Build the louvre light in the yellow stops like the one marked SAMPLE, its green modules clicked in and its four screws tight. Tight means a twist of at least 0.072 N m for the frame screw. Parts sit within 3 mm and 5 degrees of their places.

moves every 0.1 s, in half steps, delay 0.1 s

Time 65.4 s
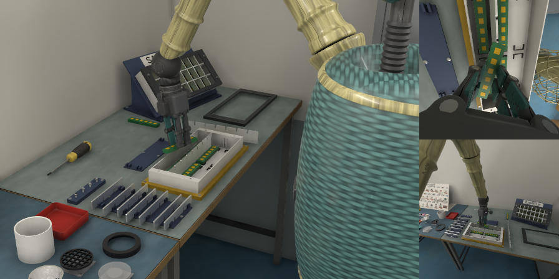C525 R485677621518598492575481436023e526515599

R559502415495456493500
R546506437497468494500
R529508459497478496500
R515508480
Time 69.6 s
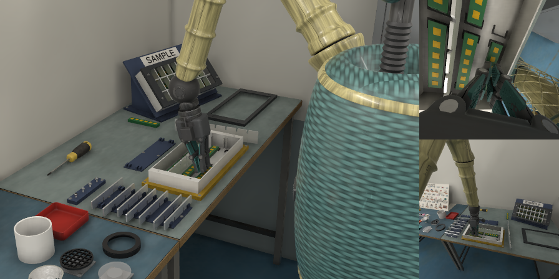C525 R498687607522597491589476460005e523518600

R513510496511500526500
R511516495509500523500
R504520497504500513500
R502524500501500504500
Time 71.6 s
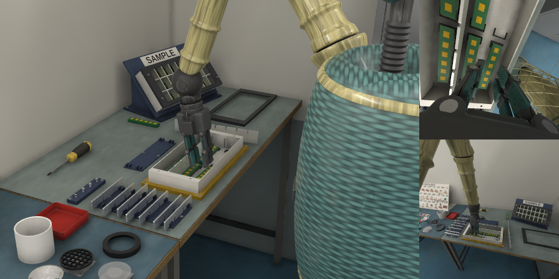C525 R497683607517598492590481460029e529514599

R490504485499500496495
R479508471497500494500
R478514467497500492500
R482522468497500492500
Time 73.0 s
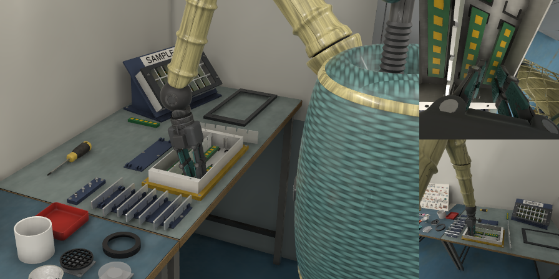C525 R493690599523597490588474461024e518521598

R500502500
hold
R502502498
R502502498
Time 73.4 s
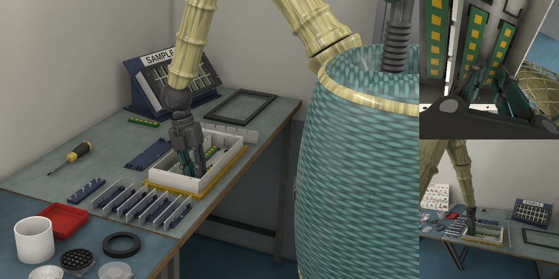C525 R493691599523597490588474461024e517521598

R500504500
hold
R500500500
hold
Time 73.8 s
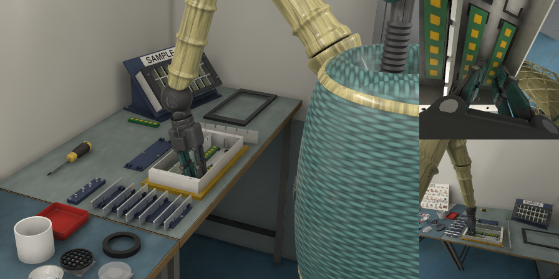C525 R493691599524597490588474461024e517521599

hold
hold
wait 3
R502502498
R509502495
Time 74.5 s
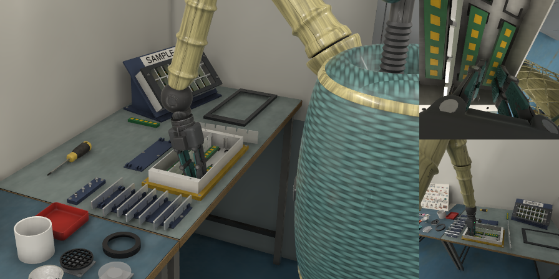C525 R494691599523597490588474461024e517521599

R513502492
R511502495
hold
R502500498
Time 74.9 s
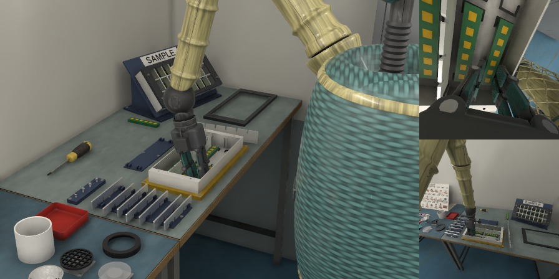C525 R495692598523597490588475460025e518521598

hold
R502498498
R500484502
R497470506500500500500
R502466518501500504500
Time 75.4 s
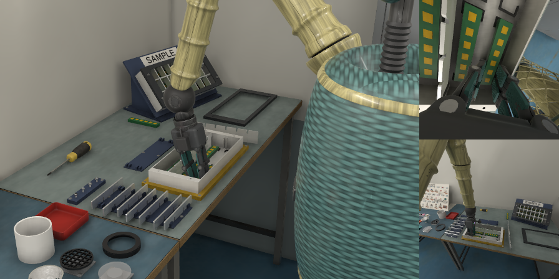C525 R495689599523597490588475460024e520519598

R506470531503500506505
R508476533503500508500
R509484527501500506500
R506492513
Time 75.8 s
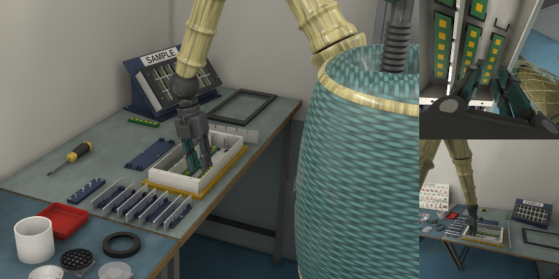C525 R496683605518598491589480460029e529514600

R501496504502500500500
hold
hold
R500500498500500500478
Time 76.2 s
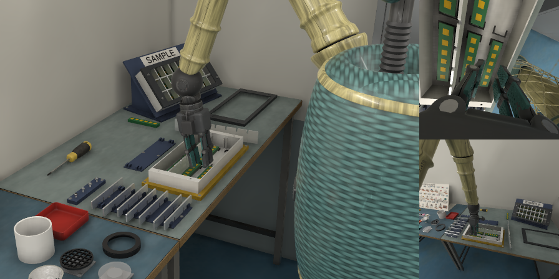C525 R497683606518598492589481460029e529514600

hold
R500500500
hold
R502502500500500502500
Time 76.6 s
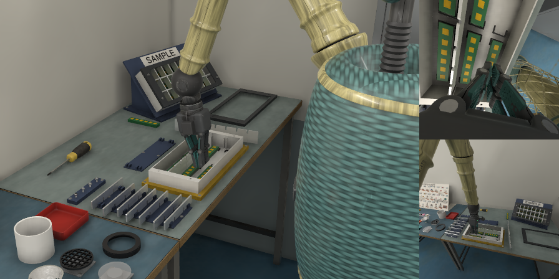C525 R497683606518598492589481460004e529514600

R506512499505500511500
R510524497509500521500
R513530496511500524500
R510532497510500519500
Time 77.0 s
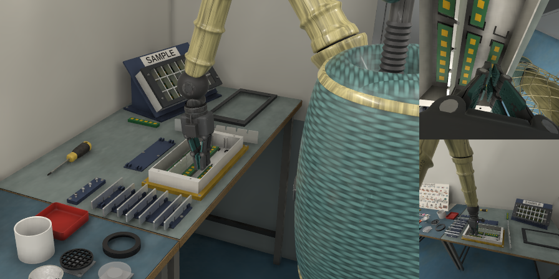C525 R499687606507600496591492459004e527514598

R506528499505500511500
R502524498501500504500
R500520500
R500522500
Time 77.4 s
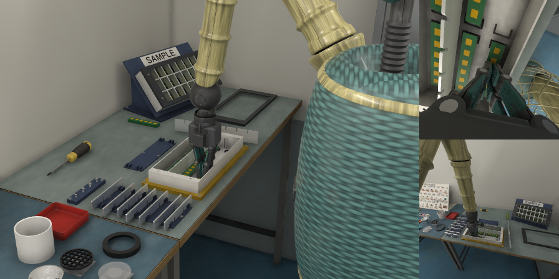C525 R500691606500600500591500459004e523516597

R500524500
hold
hold
R500508500498500500507
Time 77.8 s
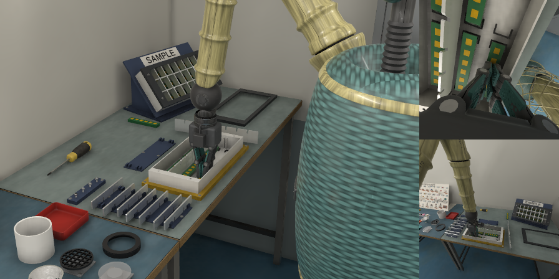C525 R500691606500600500591500459003e523516597

R500488500
R500462500
R498438504500502500500
R482434530502516500500
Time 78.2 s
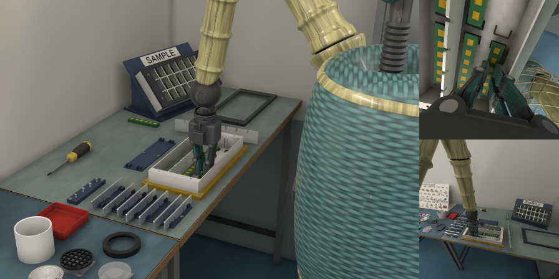C525 R499686606500600500591500459013e531511596

R464448564502530502500
R449474588502540502500
R443494600504546502521
R441500602504546502500e466526514
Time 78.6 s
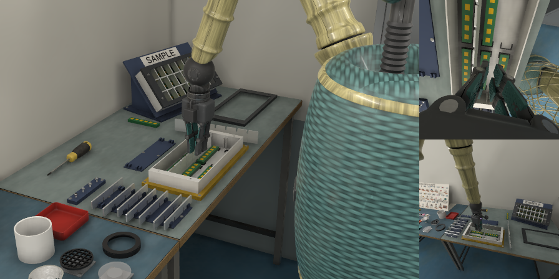C525 R491677622498600501578502438013e535510599

R441498600506546503500e462528513
R443500602506548503500e460530515
R443502604505548505500e456534515
R443502604506546503500
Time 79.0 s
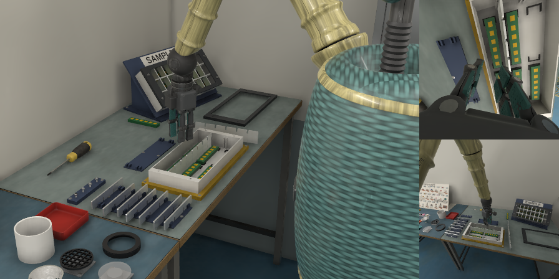C525 R478677644498600505551505414034e527517603

R443500602506546503500
R443500602506548501500
R443500604506548501500
R441500602508548501500
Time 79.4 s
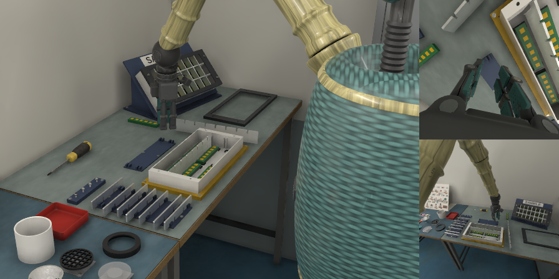C525 R465677667499600508517508402034e515528606

R445500602508548501500
R445500602506546501500
R445502600506546501500
R448508594506542499500
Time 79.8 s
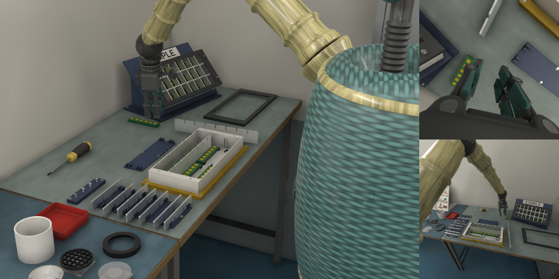C525 R451677693504599512477512404034e502543609

R454512579506536499500
R471520553506526501500
R486524529504514502500
R495516509
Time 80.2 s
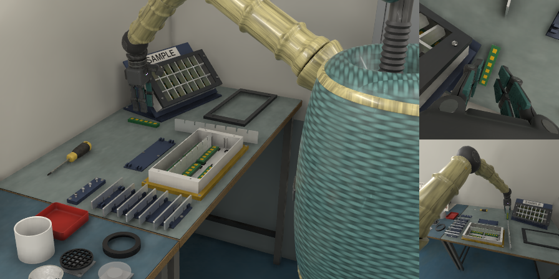C525 R444680705507599513458515410034e496558614

hold
hold
hold
hold
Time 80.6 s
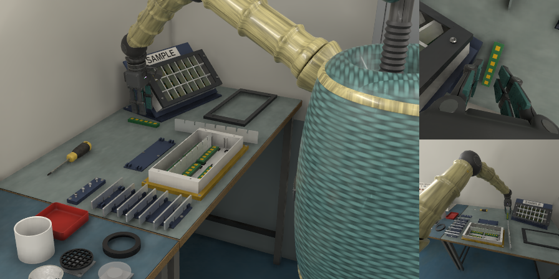C525 R444682706506599514457515411034e495558614

hold
R502522500
R504546500e484532502
R504554500500500498500e482536500
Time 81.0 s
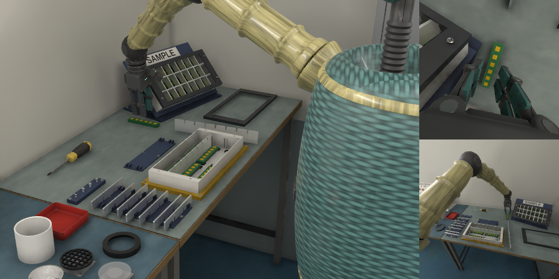C525 R444687706506599514457515411034e494562614

R500546498e489530507
R500526498
hold
hold
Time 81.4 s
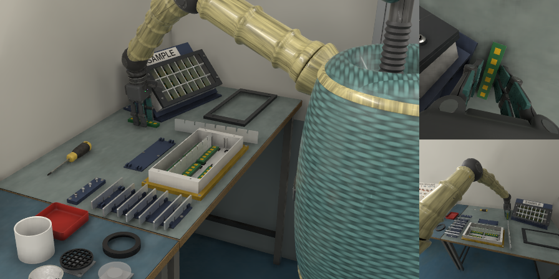C525 R444693706507599514458516411034e492566615

R500498498502500500481
hold
hold
hold
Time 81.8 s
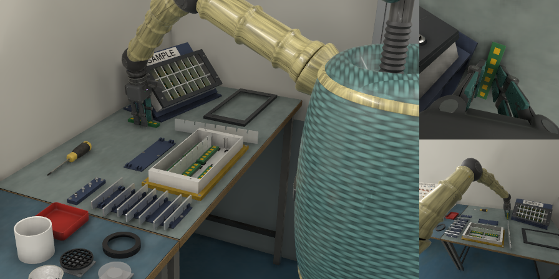C525 R444693706507599515458516411024e492566615

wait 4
R500496498
hold
hold
hold
R502474498
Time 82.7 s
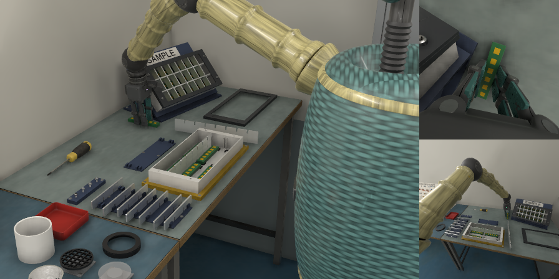C525 R444693706507599515458516411024e492566615

R504448497498498500500
R514424484496490500500
R530420465494480499500
R554444436490462499500
